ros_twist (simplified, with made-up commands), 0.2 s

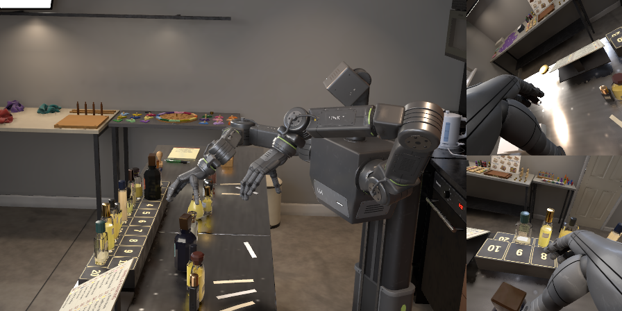R 528 -232 1150, 32 38 -87, 77 -64 0, 81, tips 13 -9 104, 18 87 105, 3 88 105, -11 88 102, -23 87 86. L 448 177 1306, 0 -1 -100, -100 0 0, 81, tips 13 10 103, 18 -89 104, 3 -89 105, -11 -90 102, -24 -88 86. Base. Camera 1056 1443 1810, -37 -89 -28, -93 38 2

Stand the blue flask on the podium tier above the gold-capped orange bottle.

right_twist: {linear: {x: 0.000, y: 0.009, z: 0.002}, angular: {x: -0.02, y: 0.00, z: 0.00}}
right_gripper: {position: 0.081}
right_thumb: {thumb_x: 0.000, thumb_y: 0.000, thumb_z: 0.000}
right_index: {index_x: 0.000, index_y: 0.000, index_z: 0.000}
right_middle: {middle_x: 0.000, middle_y: 0.000, middle_z: 0.000}
right_ring: {ring_x: 0.000, ring_y: 0.000, ring_z: 0.000}
right_little: {little_x: 0.000, little_y: 0.000, little_z: 0.000}
left_twist: {linear: {x: -0.001, y: 0.011, z: -0.001}, angular: {x: -0.02, y: 0.00, z: 0.00}}
left_gripper: {position: 0.081}
left_thumb: {thumb_x: 0.000, thumb_y: 0.000, thumb_z: 0.000}
left_index: {index_x: 0.000, index_y: 0.000, index_z: 0.000}
left_middle: {middle_x: 0.000, middle_y: 0.000, middle_z: 0.000}
left_ring: {ring_x: 0.000, ring_y: 0.000, ring_z: 0.000}
left_little: {little_x: 0.000, little_y: 0.000, little_z: 0.000}
cmd_vel: {linear: {x: 0.008, y: 0.174}, angular: {z: 0.00}}
